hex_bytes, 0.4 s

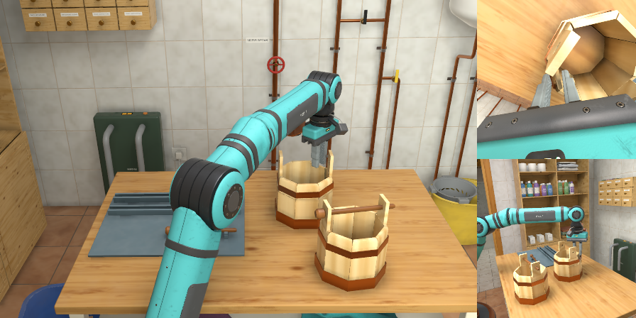R 221 680 1299, 0 100 0, -70 1 -71, 21. Camera 829, -1 46 89, 100 2 0

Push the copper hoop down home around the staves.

8137C28C67FD7FF81DB8F
